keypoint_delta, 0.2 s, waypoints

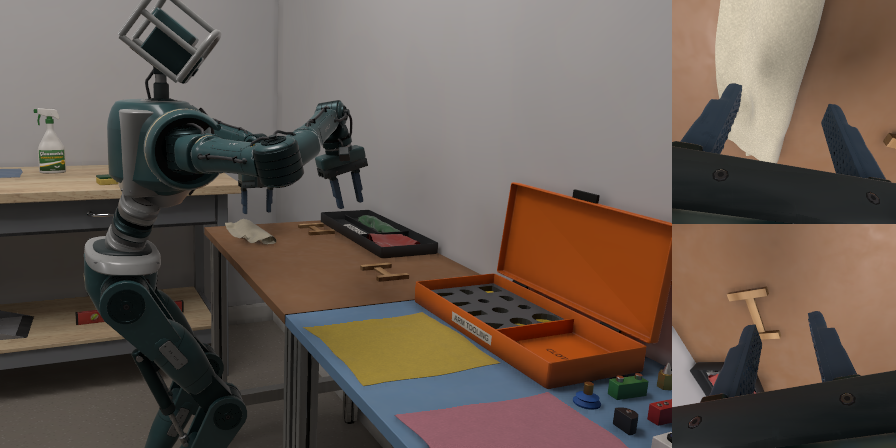R 42 304 1570, 24 97 10, -89 26 -36, 41. L -238 442 2086, 0 100 0, 90 0 43, 68. Base. Camera 526, 1 23 97, 100 -3 0

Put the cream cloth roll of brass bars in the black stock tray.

R500500500 L501505500 B500500500
